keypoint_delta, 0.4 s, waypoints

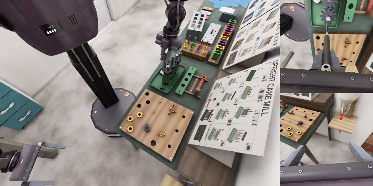R -371 553 26, 82 57 -4, -5 0 -100, 110. L 80 503 490, -14 97 -19, 81 0 -59, 17. Base. Camera 766, -8 86 51, 100 9 0

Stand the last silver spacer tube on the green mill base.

R500500500500500500500500500 L500509500492500506507500496 B500500500
